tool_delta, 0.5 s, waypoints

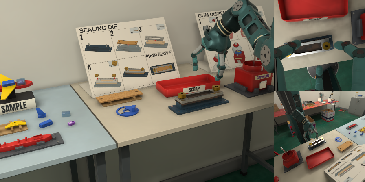R 258 383 1152, -5 97 23, 96 11 -26, 88, tips 0 -58 153, 43 25 153, -43 25 153. Base. Camera 517, -1 37 93, 100 4 0

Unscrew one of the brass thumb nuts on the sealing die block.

R507510509485485537465t500519500i486492500m514492500
